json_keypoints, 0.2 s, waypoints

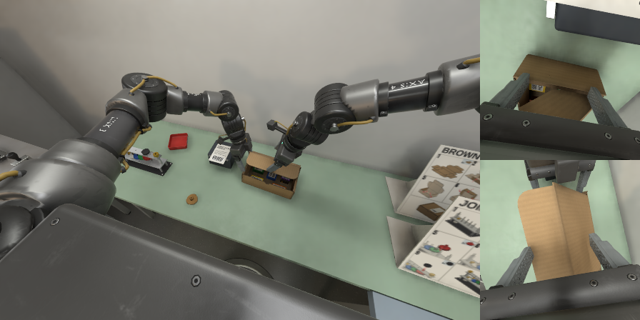R 526 15 198, 19 33 -92, 98 -9 17, 90. L 574 132 82, -3 -31 -95, 100 -9 0, 95. Base. Camera 121 23 664, 60 19 -78, 30 -95 0
{"right": {"points": [502.2, -24.5, 309.1, 471.4, 19.6, 188.5, 579.7, 9.8, 207.8]}, "left": {"points": [576.9, 169.8, 196.1, 630.8, 127.2, 82.3, 516.6, 137.5, 82.1]}, "base": [0.0, 0.0, 0.000]}

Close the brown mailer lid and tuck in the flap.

{"right": {"points": [496.4, -23.7, 286.5, 465.6, 20.4, 165.8, 573.8, 10.6, 185.1]}, "left": {"points": [575.5, 169.3, 187.5, 629.6, 127.8, 73.3, 515.3, 137.9, 73.1]}, "base": [-0.1, 0.0, 0.000]}
